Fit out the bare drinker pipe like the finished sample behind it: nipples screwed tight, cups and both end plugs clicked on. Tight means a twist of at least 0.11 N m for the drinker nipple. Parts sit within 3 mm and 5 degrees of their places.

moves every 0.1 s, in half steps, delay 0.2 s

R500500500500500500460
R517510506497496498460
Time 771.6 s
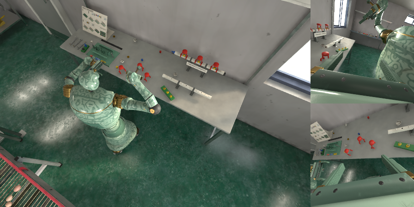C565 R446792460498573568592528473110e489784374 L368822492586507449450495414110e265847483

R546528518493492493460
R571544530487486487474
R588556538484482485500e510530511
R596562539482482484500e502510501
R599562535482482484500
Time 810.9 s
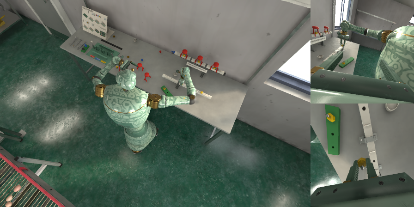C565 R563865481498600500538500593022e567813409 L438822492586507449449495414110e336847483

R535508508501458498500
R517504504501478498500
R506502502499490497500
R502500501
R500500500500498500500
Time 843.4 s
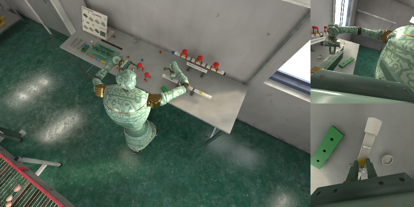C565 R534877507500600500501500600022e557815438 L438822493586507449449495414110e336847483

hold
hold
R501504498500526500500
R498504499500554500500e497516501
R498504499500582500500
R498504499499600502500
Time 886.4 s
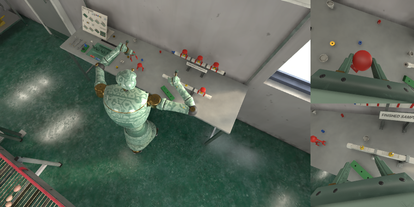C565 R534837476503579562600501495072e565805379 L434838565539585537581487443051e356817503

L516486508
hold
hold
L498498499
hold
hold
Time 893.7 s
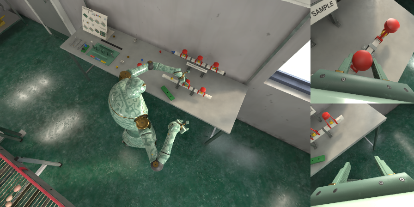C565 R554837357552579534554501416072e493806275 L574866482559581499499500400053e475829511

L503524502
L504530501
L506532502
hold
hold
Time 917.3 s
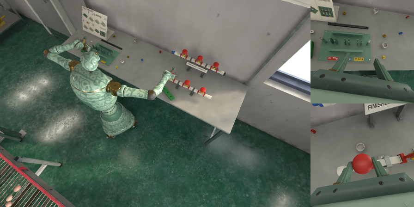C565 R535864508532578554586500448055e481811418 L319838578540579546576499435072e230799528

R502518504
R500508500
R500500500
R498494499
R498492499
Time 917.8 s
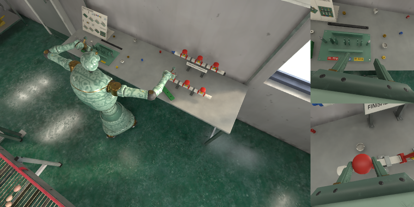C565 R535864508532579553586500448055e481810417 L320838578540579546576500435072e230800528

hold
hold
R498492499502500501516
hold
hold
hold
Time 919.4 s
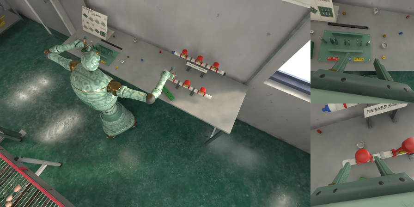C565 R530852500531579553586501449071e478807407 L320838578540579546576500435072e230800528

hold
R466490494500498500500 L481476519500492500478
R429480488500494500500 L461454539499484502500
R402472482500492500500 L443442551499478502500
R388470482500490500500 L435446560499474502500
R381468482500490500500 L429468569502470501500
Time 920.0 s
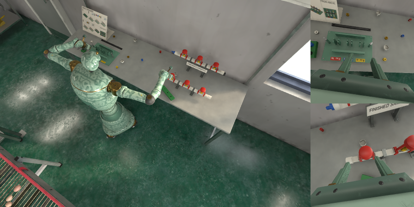C565 R521850498530579554587501451071e476806400 L314832584536580548580500440050e229799527

R379468481500490500500 L426498574502468501500
R380468479500490500500 L422528576502468501500
R380468479501488503500 L419546576503466502500
R386472481501490503500 L418554578504466501500
R399474482500490500500e494506484 L418556578504466501500
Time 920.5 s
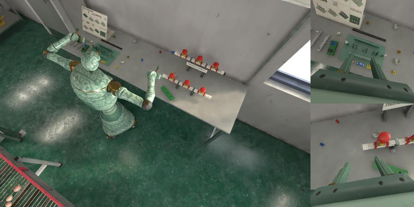C565 R490842493526579556591500458071e470805390 L295830603521580556593500464050e229798525

R425480487 L420560575507468500500
R452488493499496502500 L425566571507470500500
R476496496 L434578562507472500500
L444588554507476500500
L451598547507480500500
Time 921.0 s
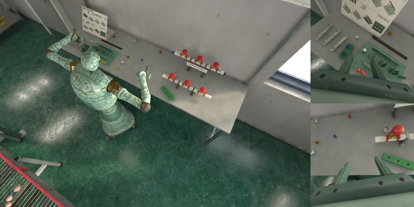C565 R470837490523579557593500464071e469805388 L273849624502577563600501495050e231800529

L457604541504482501500
L463600535504484501500
L469590530506486499500
L477566521
L486540510502496501500
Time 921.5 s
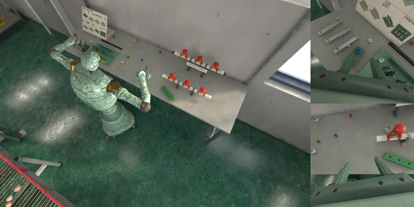C565 R470837490522579557593500464071e469805388 L262874635492574566599500511050e235807537

L494518506502496501500
L499510502
hold
hold
hold
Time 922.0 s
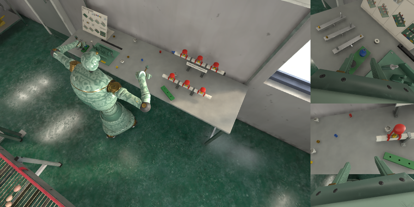C565 R470837490522579557593500464071e469805388 L260879636490574567599500514050e237810539

L501514510
L500528522
L500538529
L499536531
L498534529
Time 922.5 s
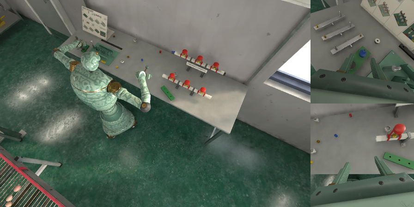C565 R470837490522579557593500464071e469805388 L260884639490574567599500514050e239814542

L497530527e525520524
L497524522
L499514516
L497510508
L498504503500500500468
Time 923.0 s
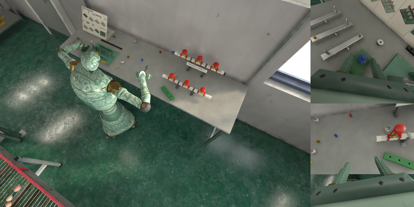C565 R470837490522579557593500464071e469805388 L260892647491574567599500514050e245819548

L500498500
hold
hold
hold
hold
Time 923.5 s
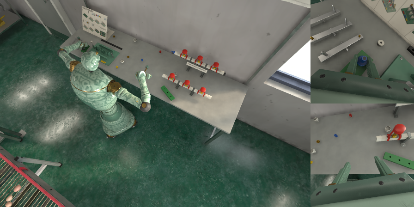C565 R470837490522579557593500464071e469805388 L260892647491574567599500514026e246819548

hold
L499480497
L499460497
L501442498
L500432500
L500420500
L500412500
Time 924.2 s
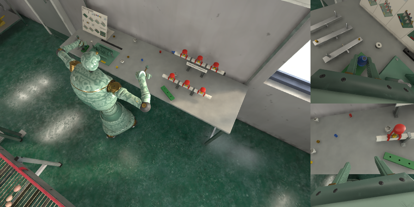C565 R470837490522579557593500464071e469805388 L260882647490574567599501514026e243815546

L500408500
L500414500
L500434500
L500458500
L500480500
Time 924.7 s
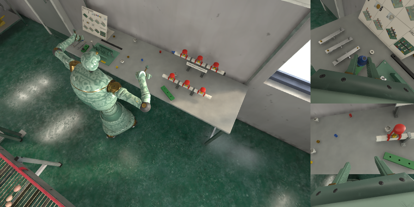C565 R470837490522579557593500464071e469805388 L260860647490574567599500514026e240809543

hold
hold
B500499499
B501495493
B501488482
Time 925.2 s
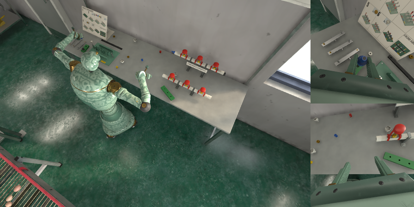C565 R470837490522579557593500464071e469805388 L260858647490574567599500514026e240809543

B502478468
B502469455
L505494496 B503462444
B503456436
B503452429
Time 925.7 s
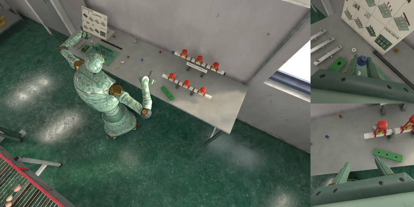C565 R488837463531579553587500450071e471805366 L304858651501574567600500498026e264809550

B502448424
B502447422
B502448424
B503450428
B503455434
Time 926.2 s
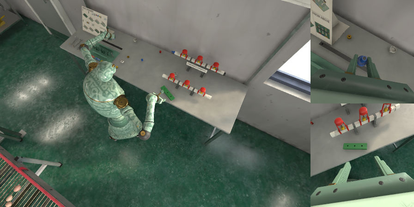C565 R508837414543579544571500430071e467805320 L377857641517574565596501474026e317809553

B502460441
R497498501 B502467451
B502475464
B502484477
hold
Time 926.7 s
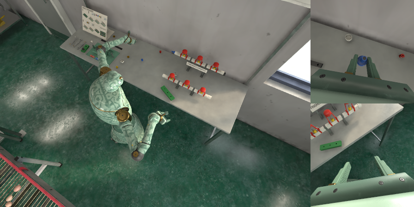C565 R515837372551579535556501417071e456805289 L432857621530574561589501455026e356809547

hold
hold
hold
hold
L520504470488492490500
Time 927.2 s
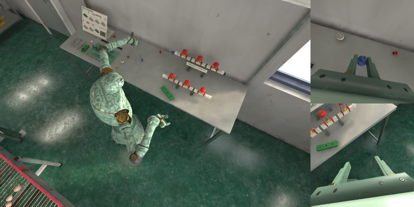C565 R515836369551579534555500416071e455805286 L436858619531574560589500454026e358809546

L540514442473486475500
L556520422461480468500
L563520410455476466500
L569520402451474466500
L571522398450472467500
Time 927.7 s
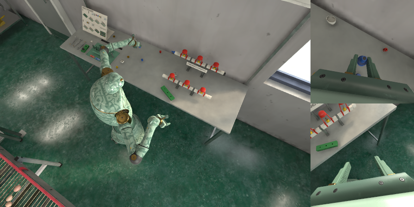C565 R515836369551579534555500416071e455805286 L446861604539580546591472470026e360810546

L568520399447472471500
L568520399445472474500
L568520399443472477500
L568520399442472479500
L568518399442472484500
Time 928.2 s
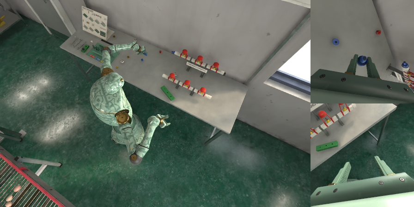C565 R515836369551579534555500416071e455805286 L464867577552584518583446515026e366814547

L568518399441472488500e542522501
L567518400442472491500
L565516399441472492500
L565518399438474496500
L564516401438476500500
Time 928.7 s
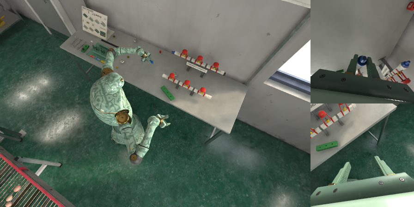C565 R515837369551579534555500416071e455805286 L482872550559580488567459562026e377821547

L559514409443478503500
L550510423452480504500
L534508444466486504500
L522504466480494501500
L511500483490498501500
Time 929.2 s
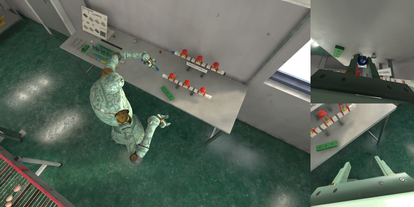C565 R515837369551579534555500416071e455805286 L496876528562570465553496585026e390831544

L504500493496498499500
L499500497
hold
hold
hold
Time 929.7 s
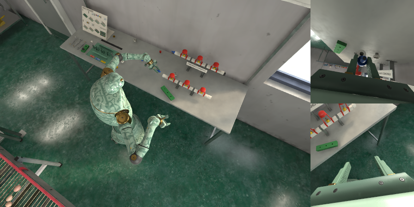C565 R515837369551579534555500416071e455805286 L498876526562568462551500586026e391832543

hold
hold
L499498502
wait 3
L508514495
L514530493
L517542489499500502500
L518540490
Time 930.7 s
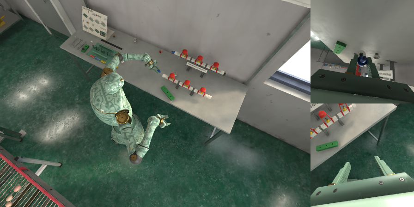C565 R515836369551579534555500416071e455805286 L499879525562568462552501586026e393834542

L519530489500498500500
L519518489
L517510489
L517502489
L517500489
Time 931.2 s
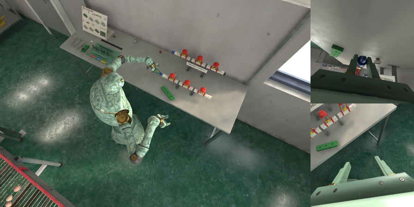C565 R515836369551579534555500416071e455805286 L504886523562569462551501586026e398838539

L517500489
L514502493
L514502493
L513502494
hold
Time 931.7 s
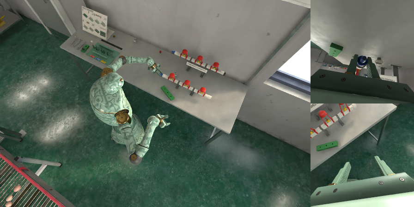C565 R515836369551579534555500416071e455805286 L507886521562569462551501586026e401838538

hold
hold
L517504492
L526506486
L530506484507500497500
L531508485512500493500
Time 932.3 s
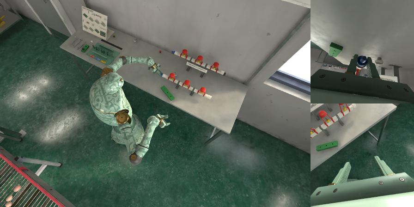C565 R514836369552579534555500416071e455805287 L507886520562569462551501586026e402838538

L528508490520500487500
L528508490524498485500
L526508489509498494500
L526508486490500505500
L526508486479500510500
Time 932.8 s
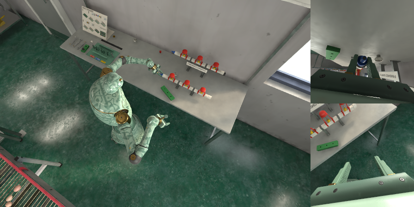C565 R514836369552579534555500416071e455805287 L508886520566569471551488585026e401838538

L527508484480500509500
L527508484488500504500
hold
hold
L521506490
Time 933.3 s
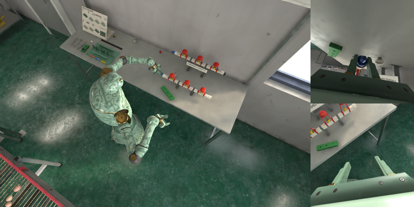C565 R514836369552579534555500416071e455805286 L508886520562569463551500586026e403838537

L512502493
L506500499
L500498500
hold
hold
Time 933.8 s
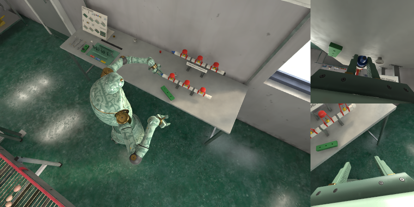C565 R515836368552579534555500416071e455805286 L508886520562569463551500586026e402838538

hold
L500498500498500499516
L500498500
hold
hold
L491490503
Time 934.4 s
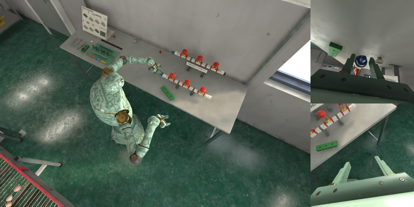C565 R515836369551579534555500416071e455805286 L508886520562569463551501586042e402838538

L477474514
L459460526502500501500
L448450536508502503500
L441446547518504502500
L435444560527506503500
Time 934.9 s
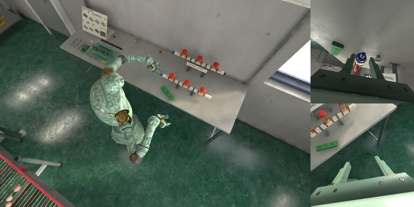C565 R515836369551579534555500416071e455805286 L502880524562570463551500586042e394833542

L431446570536510507500
L428446577542512508500
L428450577543512511500
L433454573540512512500
L447462559532510509500
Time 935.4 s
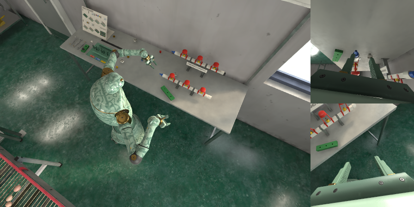C565 R515837369551579534555500416071e455805286 L485866542556580481558477578042e380819547

L464472541522508507500
L480484523514504504500
L492494509
hold
hold
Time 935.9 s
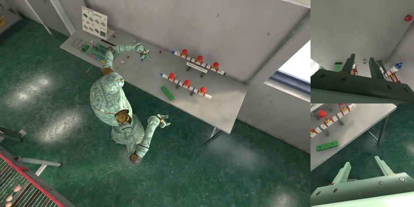C565 R515836369551579534555500416071e455805286 L474858553551586496565465568042e374814548

hold
B500502503
B500506512
B500512525
B499518539
B499524551
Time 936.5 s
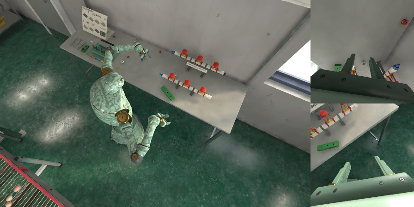C565 R516837375550579536558500418071e458805291 L469858558551586498562465570042e368814550

B498529561
B498533569
L497500501 B498536575
B498537578
B497537577
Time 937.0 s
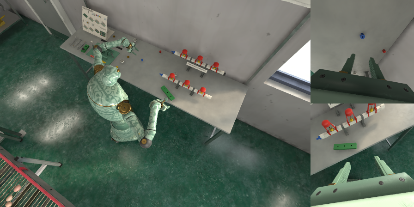C565 R512837418541579546575500434071e475805323 L425858586550586510545465582042e329814555

B497536575
B498533570
B498530564
B498526554
B499520542
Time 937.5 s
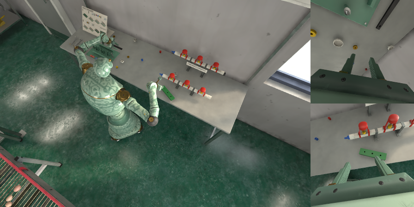C565 R495836466527579555590500456071e485805365 L367858605546586522521465591042e283814549

B500514530
B500508517
hold
hold
hold
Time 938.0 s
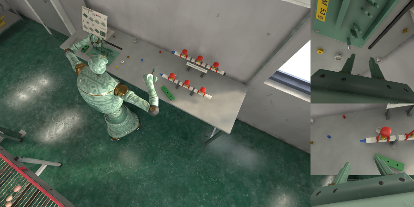C565 R486836482522579557593500464071e486805380 L345858608543586527512465593042e267814544

hold
hold
L468488505507504512508
L436476511514510523500
L409470515520514532500
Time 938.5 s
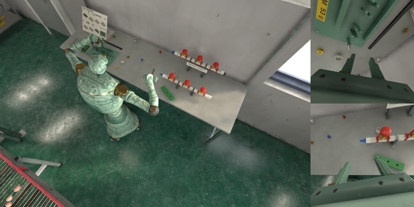C565 R486837482522579557593500464071e486805380 L343857608541587528515464592050e266814544

L397472519521516537500
L390482522519516541500
L388494522518516542500
L386510521518516545500
L385522519516516546500
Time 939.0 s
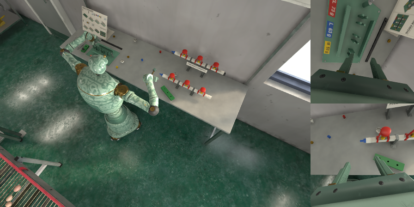C565 R486837482522579558593500464071e486805380 L313852614513590541544458579050e259809538

L385528519513516546500
L387532520510516547500
L392538520508514546500
L398548517505512544500
L404560516504512541500
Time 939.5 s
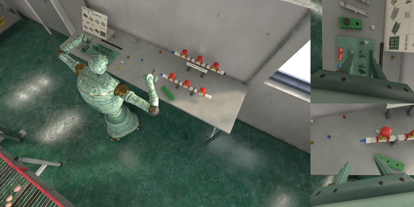C565 R486836482522579558593500464071e486805380 L287860619486586549567472568050e254807532

L409566515503512540500
L420566513502510534500
L431560510500508529500
L452542507500504522500
L472524503501502513500
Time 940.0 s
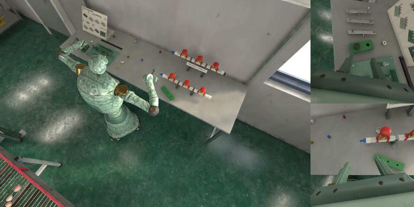C565 R486836482522579558593500464071e486805380 L262877623463576554580497560050e254810531

L487512501501500506500
L494506501501500503500
hold
hold
L501500498500500500500
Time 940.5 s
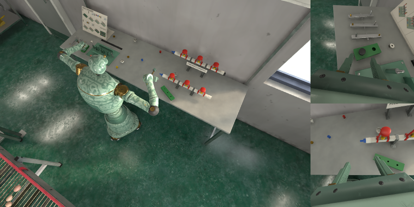C565 R486836482522579558593500464071e486805380 L260880624459574554580501560050e255811532

hold
hold
hold
L491512511
L484526521
L481536526
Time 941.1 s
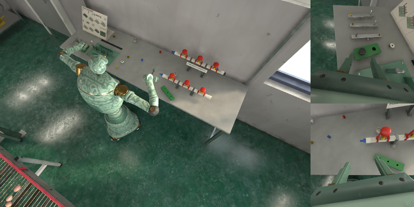C565 R486836482522579558593500464071e486805380 L259880624459574554580501560050e255812533

L480536527
L481534526
L483530522
L486522517e518510516
L490516512
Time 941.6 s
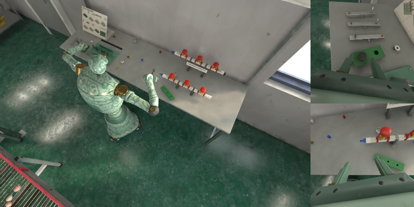C565 R486836482522579558593500464071e486805380 L254890631459574554580501560050e261818538

L495506508
L499504502500500500468
hold
L499498497
hold
